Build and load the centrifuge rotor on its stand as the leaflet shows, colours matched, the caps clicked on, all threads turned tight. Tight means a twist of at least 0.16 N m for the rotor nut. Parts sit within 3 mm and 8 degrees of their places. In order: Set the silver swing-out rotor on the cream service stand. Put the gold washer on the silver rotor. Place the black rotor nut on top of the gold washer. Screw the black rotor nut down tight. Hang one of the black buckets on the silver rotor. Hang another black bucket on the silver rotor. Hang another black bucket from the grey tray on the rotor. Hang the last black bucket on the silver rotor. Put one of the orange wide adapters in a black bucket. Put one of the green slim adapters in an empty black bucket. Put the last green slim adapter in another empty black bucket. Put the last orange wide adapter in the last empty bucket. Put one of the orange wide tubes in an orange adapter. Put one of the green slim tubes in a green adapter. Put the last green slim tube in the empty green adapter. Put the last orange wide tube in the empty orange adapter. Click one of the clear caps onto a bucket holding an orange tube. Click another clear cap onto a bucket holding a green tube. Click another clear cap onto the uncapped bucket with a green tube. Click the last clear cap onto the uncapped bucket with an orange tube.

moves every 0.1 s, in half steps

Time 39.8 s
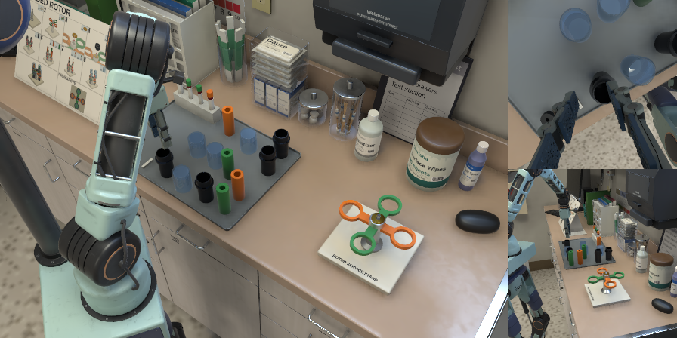C549 R431737489504600503557500418043e452618416

R405518549499498506500
R409524548498498504500
R411532547499498503500e478546568
R421542540499498503500
R439550531501498504500
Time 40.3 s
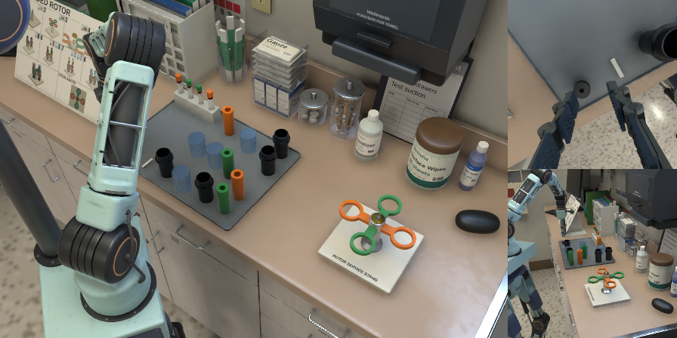C549 R407745501502600500559499419043e445630434

R460552519501498504500
R482546509
R495530503
R500512500
R500502500
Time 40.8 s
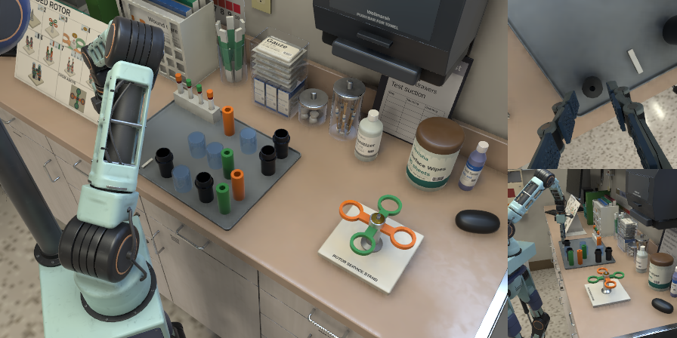C549 R403754503500600500559500420043e443636441

hold
hold
R500518500
R500534500
R500536500
R500528500
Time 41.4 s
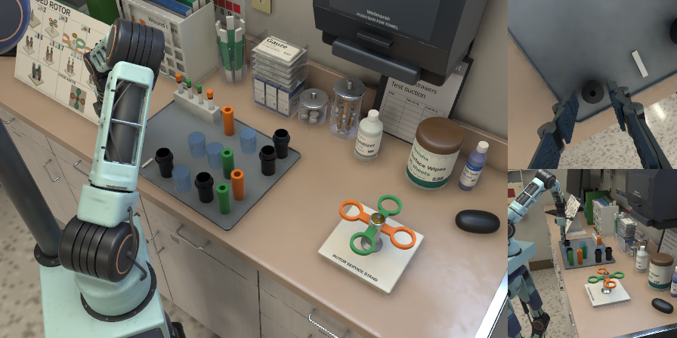C549 R403759503500600500560500420043e442639443

R500516500
hold
hold
hold
R500500500500498500481
hold
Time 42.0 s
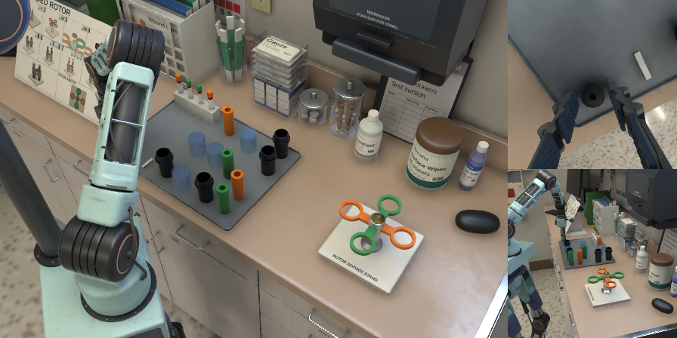C549 R403761503500600500560500420042e442640444

hold
hold
hold
hold
R502488499
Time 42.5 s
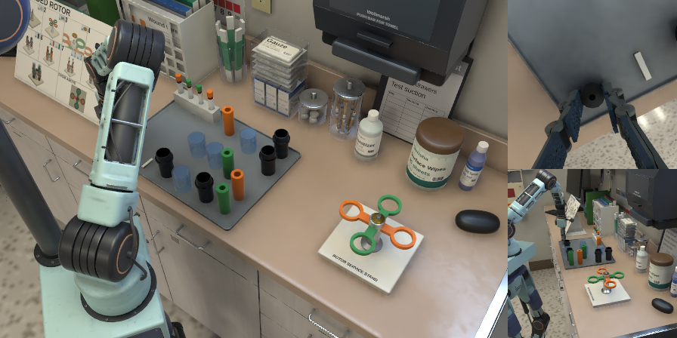C549 R403761503500600500560500420030e442640444

R503464498500498500500
R513440494500494500500
R529426486500490500500
R548424475498488501500e537456447
R568432465497486499500e544458440
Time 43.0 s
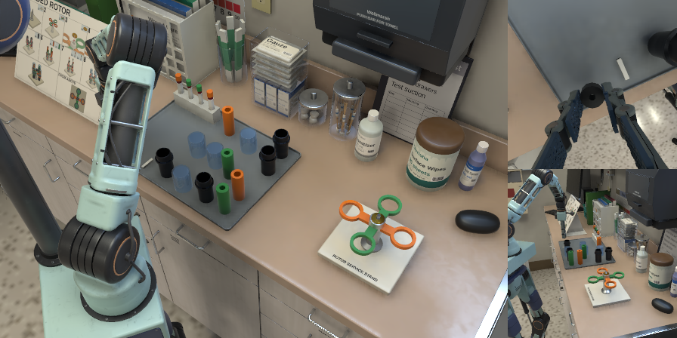C549 R408748501500600501564501424030e447630434

R581442459497486499500e542458434
R587454454497486499500e538460431
R592464454499486498500e536466431
R594470454499486498500
R595474451497486499500
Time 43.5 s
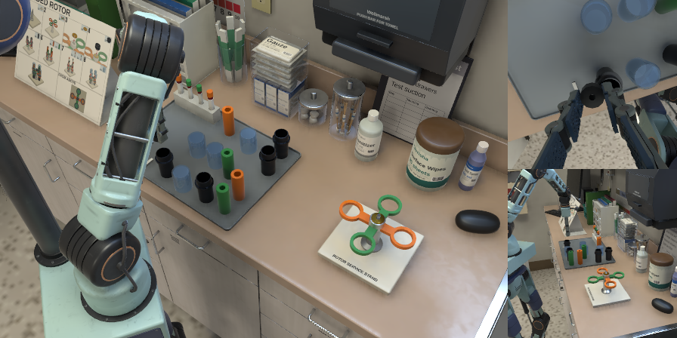C549 R433733488500600501575500434030e457619415

R595480451498486501500
R597484450498486501500
R597486450499486498500
R595488451499486498500
R597488450497486499500
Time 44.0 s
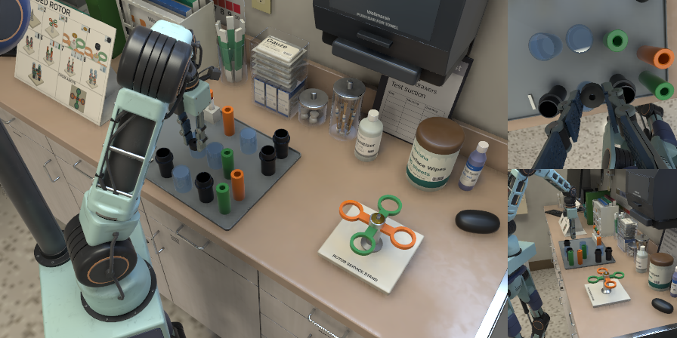C549 R460729474500600501583501445030e462614398

R598490449497488499500
R597492450499488498500e521498455
R597492450501486497500
R597492450500486500500
R597492450500486500500
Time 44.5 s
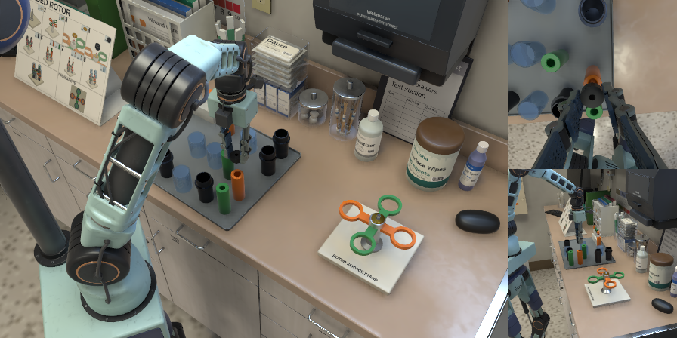C549 R487726460500600501590501456030e467614385

R595492451499486498500
R598492452499486498500
R598492452499486498500
R599494451499486498500
R598492449499486498500e536522467
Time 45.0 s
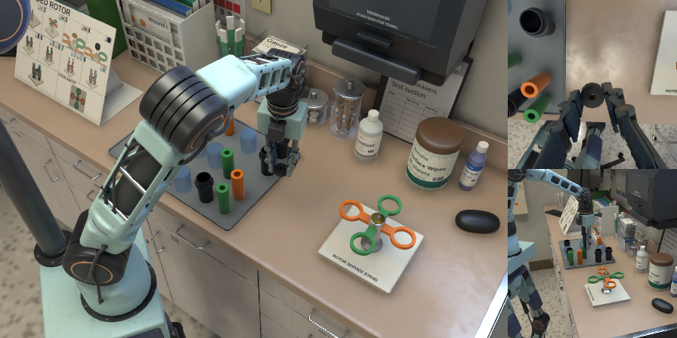C549 R513724446500600500595500468030e475617376

R598492449501486497500e537524466
R598492449501486497500
R598492449499486498500
R598492452499486498500
R598494452500488500500
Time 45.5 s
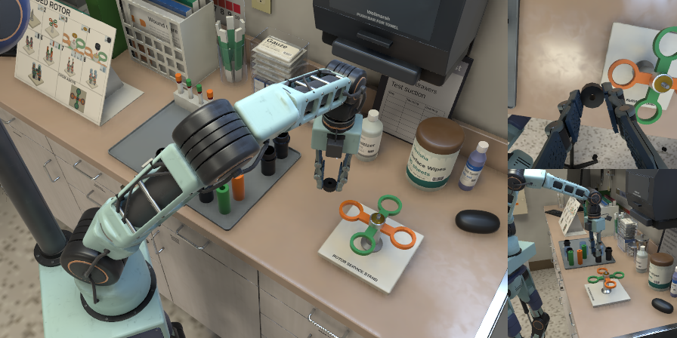C549 R540722432500600500598500482030e485625368

R597494450499488498500
R592500454501486497500
R581506459501488497500
R559516470499492498500e531536492
R534526482499494498500
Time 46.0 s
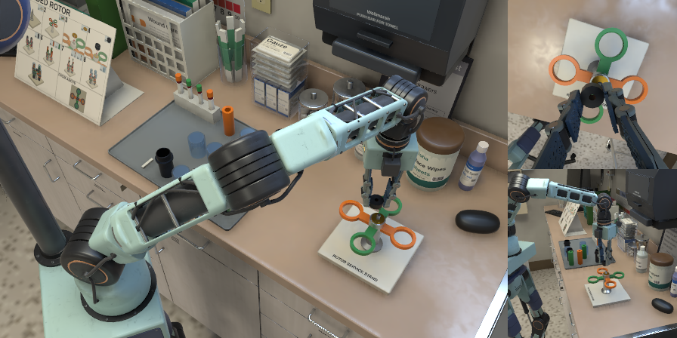C549 R563722420500600500600500493030e496636365

R514526493
R504512499
hold
hold
hold
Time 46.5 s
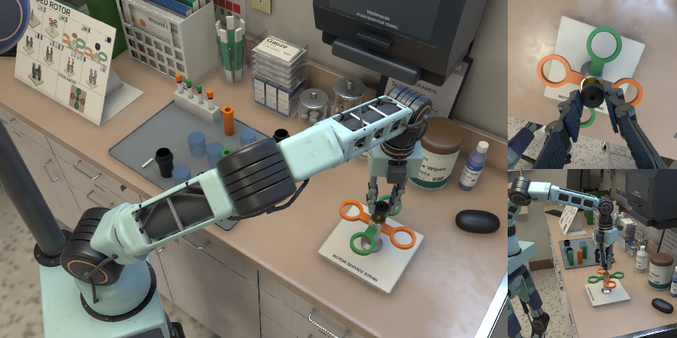C549 R565726419501600500600499494030e497638365

R497506499
R497512499501500502500
R499512498
R500510500
R500510500
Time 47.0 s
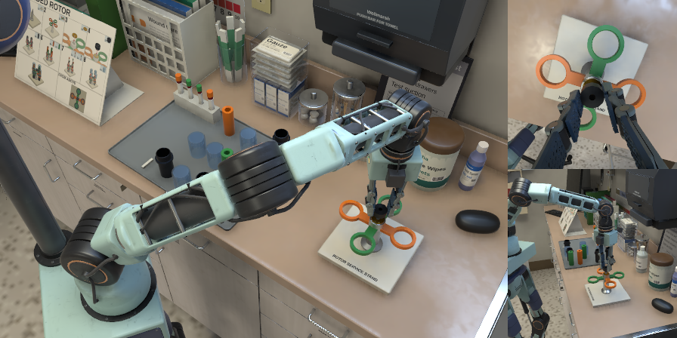C549 R564728419500600501600500494030e498639365

R498512501
R500512500
R500510500
hold
hold
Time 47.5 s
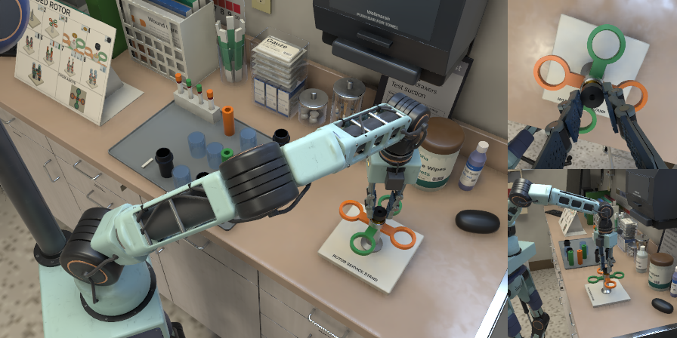C549 R564730419500600500600500494029e498639365

R498504501500544500500
R498506501500590500500
R498504501498606501500e491488523
R498504501499606503504
R498506501499608503500
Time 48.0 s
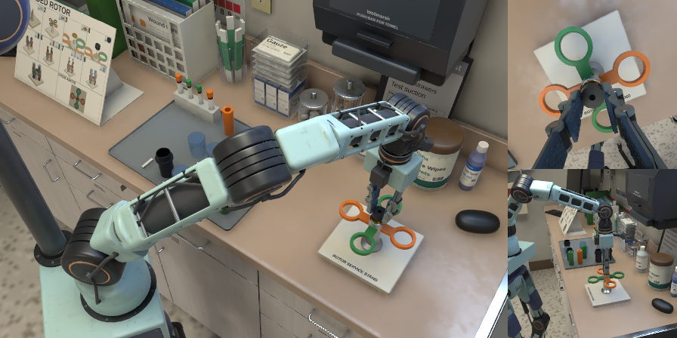C549 R564730419501600501563500422029e496636369

R498506501499608503500
R498506501499608503500
R498506501499608503500e493492522
R498506501499606503500
R498506501499608503500
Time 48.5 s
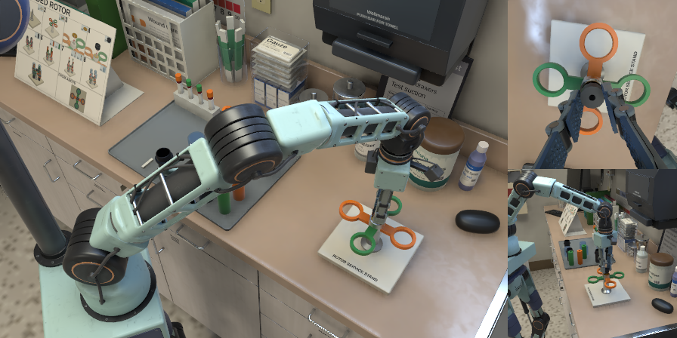C549 R564730419500600501477501403029e493633376

R498506501498608501500
R498506501498608501500e494494523
R498508501498610501500
R500508500499608503500
R499508498499606503500
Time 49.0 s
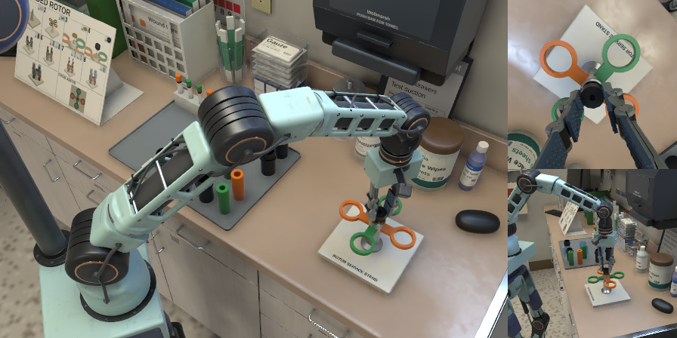C549 R564730419500600501403501477029e490630383

R499508498498608501500
R499508498497610502500e495500525
R499508498498608504500e497504521
R499508498499606503500e495502525
R499508498498600501500e495502525
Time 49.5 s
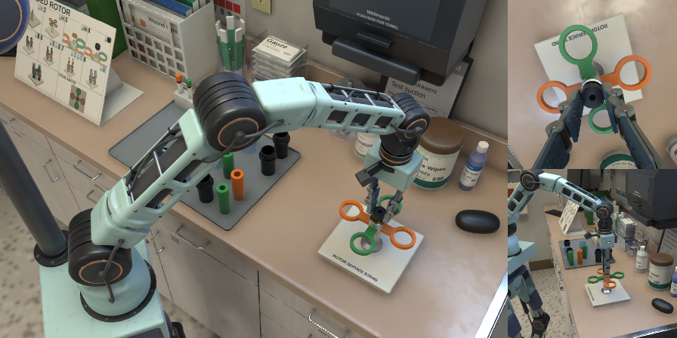C549 R565730419501600501429500570029e488629389

R499508498498564501500
hold
hold
hold
R500500500500500500500
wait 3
R500500500500500500510
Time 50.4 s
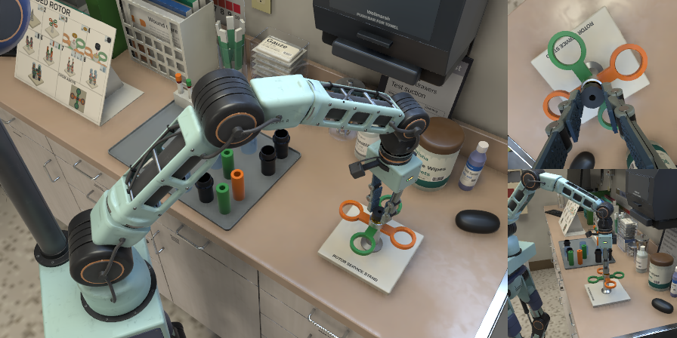C549 R565730419501600501443500582029e487629391

hold
hold
hold
R500502500498482501500
R500506500498440501500
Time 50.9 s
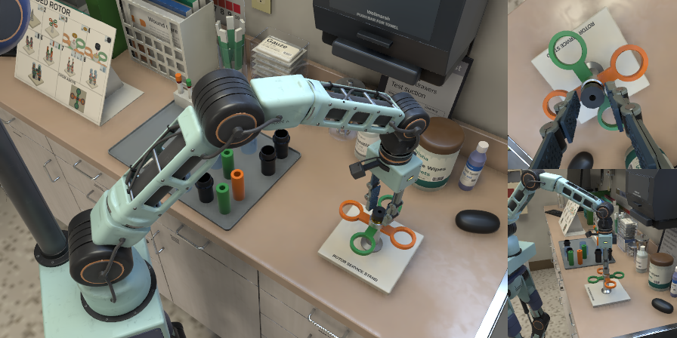C549 R565730419501600501442500581039e487629391

R499508498501406502500
R499504498501392502500
R500500500502392499500
R501498502502390499500e509504470
R500500500502390499500
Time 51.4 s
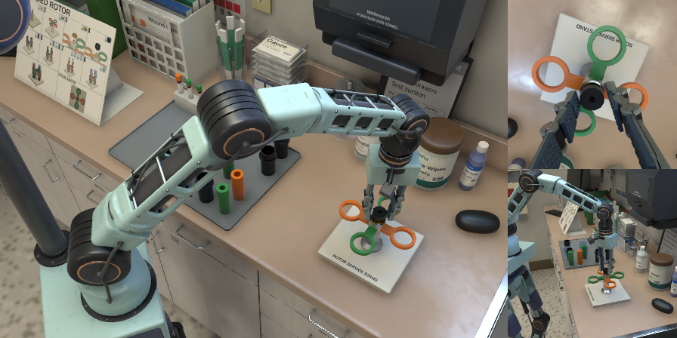C549 R564731419500600500400500494039e490630385

R502500499502390499500
R500500500500390500500
R500500500500392500500
R500500500501390502500e513512470
R500500500501388502500
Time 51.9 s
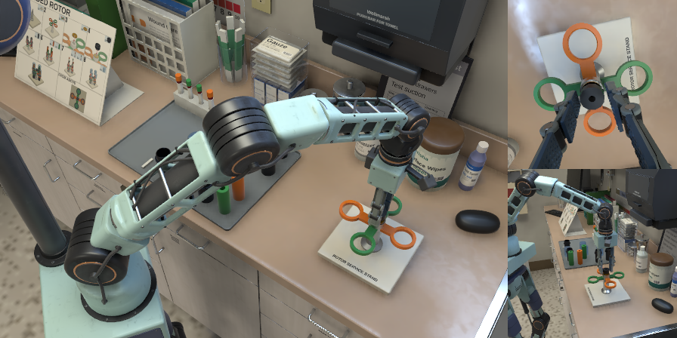C549 R564731419500600500455500411039e493632378

R500500500502390499500
R499500503502390499500
R500500500500390500500e513514472
R502500499500392500500
R502500499502392499500
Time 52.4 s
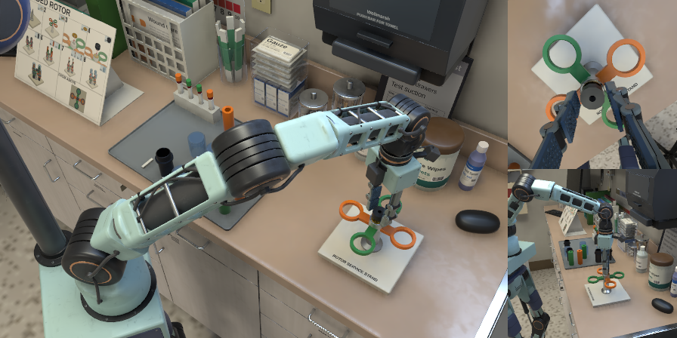C549 R564731419500600500546500411039e496636371

R498500501502392499500
R498500501500392500500e512520475
R501500502500392500500
R503500501500392500500
R500500500502392499500
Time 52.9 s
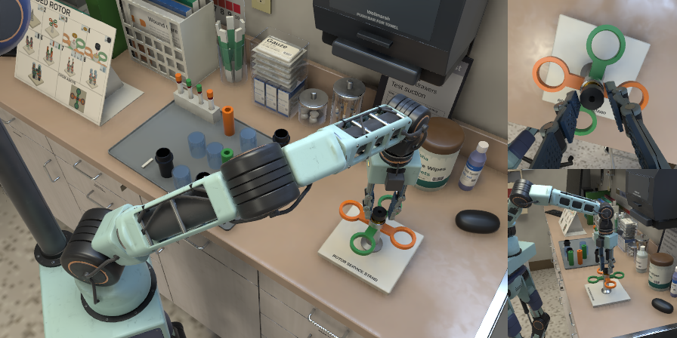C549 R565731419500600500600500503039e499640365

R500500500502388499500e512522475
R500500500499388498500
R500500500499390498500e513524480
R498500501500390500500
R502500499500408500500
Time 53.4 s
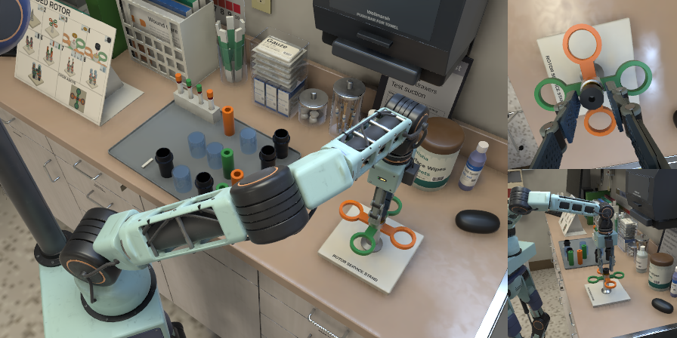C549 R564731419500600500546500589039e502647359

R503500501500452500500
hold
hold
hold
R500500500500500500484
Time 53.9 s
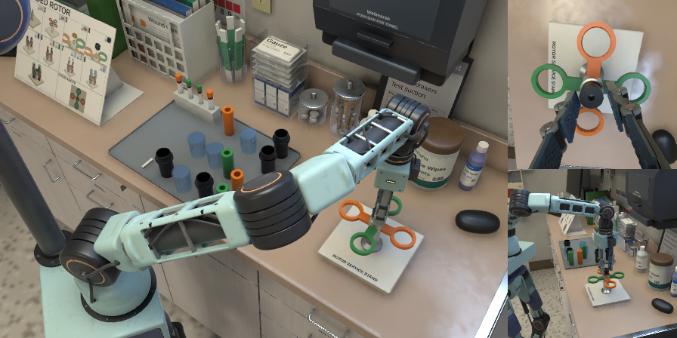C549 R565731419500600500526500596039e503648358

hold
hold
hold
hold
hold
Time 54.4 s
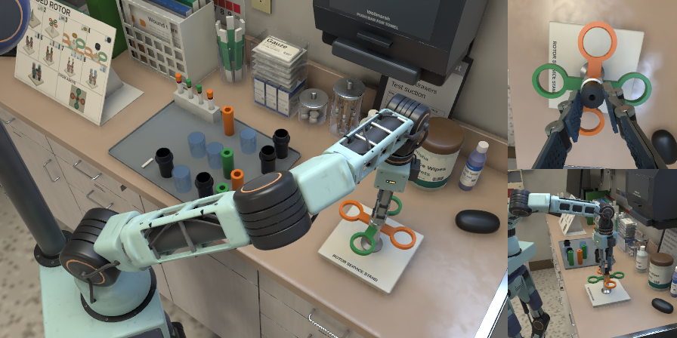C549 R564731419500600500526500596029e503648358

R499500503502518499500
R498500501502560499500
R499500503500596500500e491484511
R499502503500610500500
R501502502500610500500
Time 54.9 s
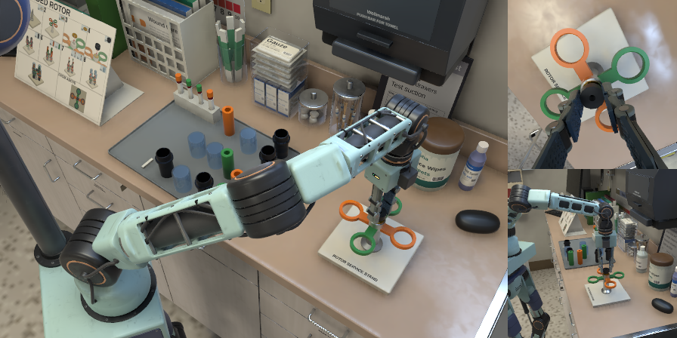C549 R564731419500600500584500555029e501644361

R501502502501608502500
R501502502501608502500e491482518
R501502502498610501500
R501502502498610501500
R501502502501610502500
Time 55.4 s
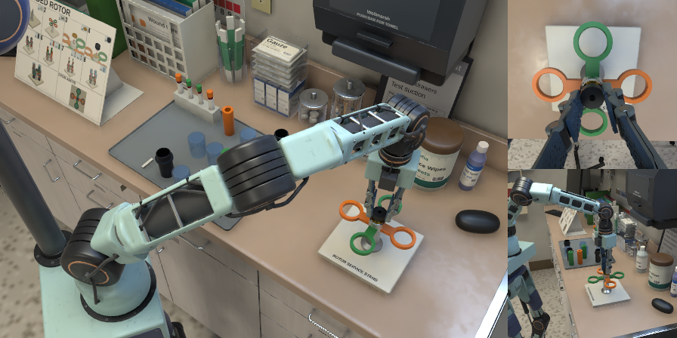C549 R564731419500600500590500456029e497638367

R500504500500608500500e492488520
R500504500498610501500
R500504500501608502500
R500504500498610501500
R500504500498610501500
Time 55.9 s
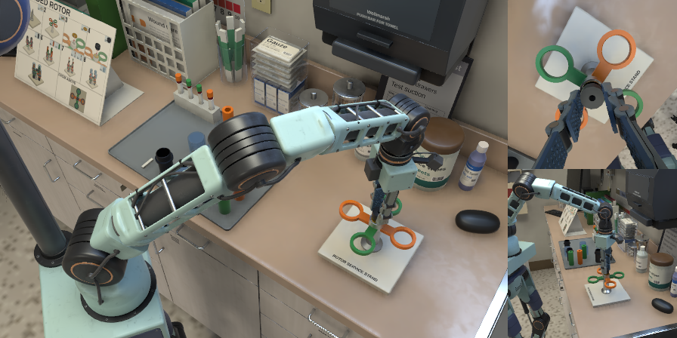C549 R564731419500600500519500402029e494634374

R500504500498612501500e493490522
R500504500498612501500
R499504498498610501500
R499506498498608501500
R499506498499610503500
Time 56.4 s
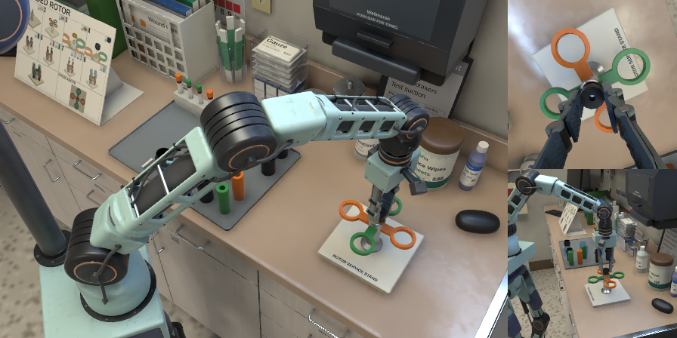C549 R564731419501600501418501443029e491631380

R499506498499610503500e496498522
R499506498498610501500
R499506498497608502500
R499506498498608504500
R499506498499610503500e496502522
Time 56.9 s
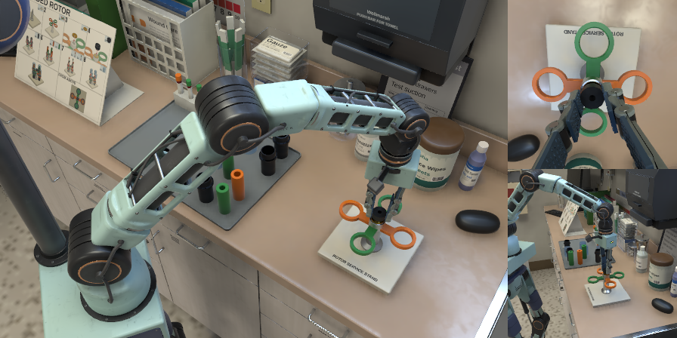C549 R565731419501600501409500542029e489630388

R498506497499610503500
R498506497499594503500
R498506497499548503500
R499506498498514501500
hold
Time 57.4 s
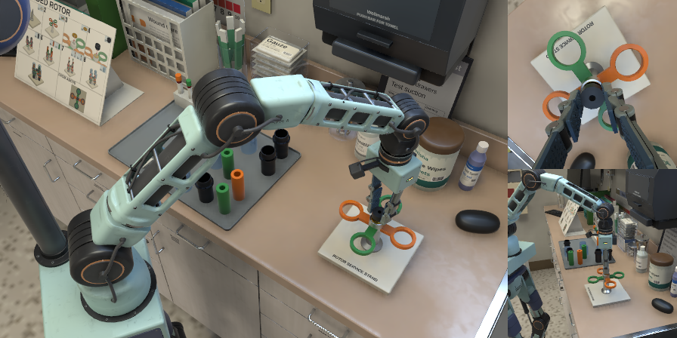C549 R565731419501600501444500583029e487629392

hold
R500500500500500500500
hold
hold
hold
R500500500500500500510
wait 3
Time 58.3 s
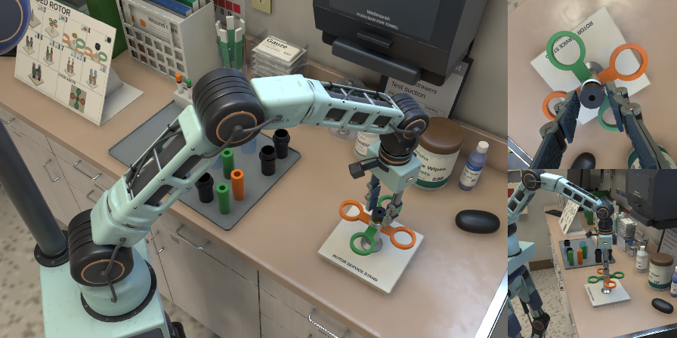C549 R565731420501600501444500583039e487629392

R500502500500488500500
R499504498499448503500
R498506497499410503500
R499504498502394499500
R500500500502390499500
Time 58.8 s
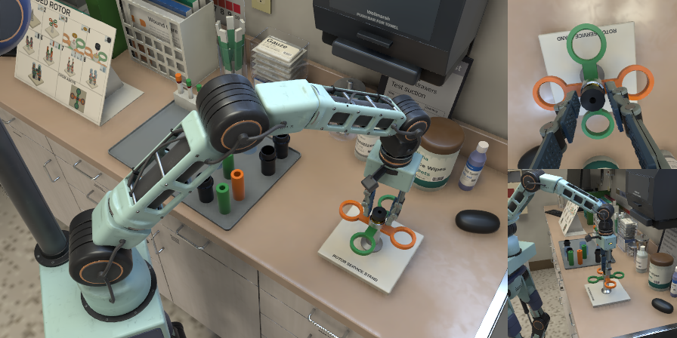C549 R564732419500600500412500548039e489630388

R500498500500392500500e510504472
R500500500500390500500
R500500500503390501500
R501500502503390501500
R501500502502392499500
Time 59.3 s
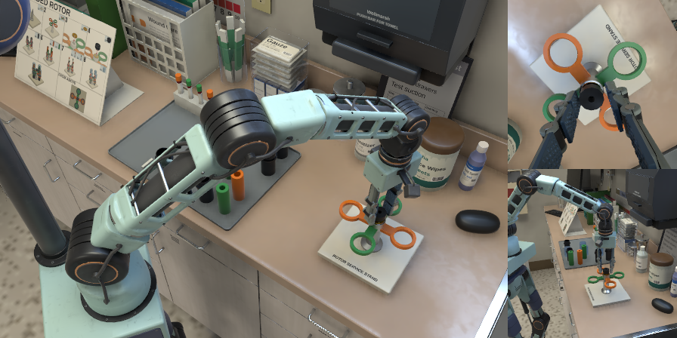C549 R564732419500600500414500449039e491631381

R500500500500390500500e512510471
R500498500500392500500
R500500500500392500500
R500500500502390499500
R500500500502392499500
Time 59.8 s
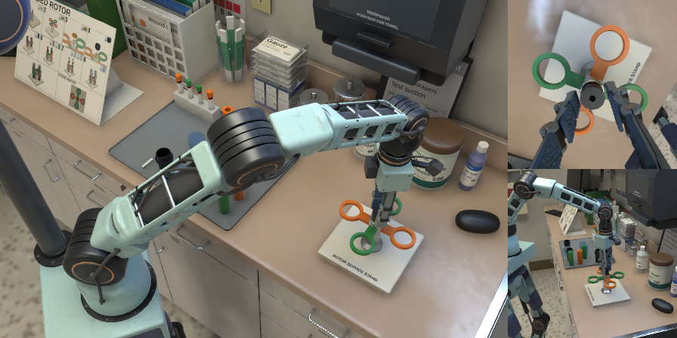C549 R564732419500600500501500400039e494634374

R500500500500390500500e515518471
R500500500500390500500
R502500499500390500500
R500500500500392500500
R501500502500392500500
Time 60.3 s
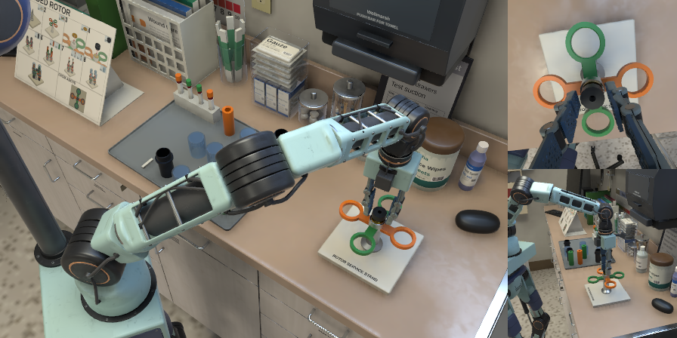C549 R564732419500600500591500459039e497638368

R501500502500390500500e514522474
R500498500500390500500
R500500500502390499500
R500500500502392499500
R500500500500390500500
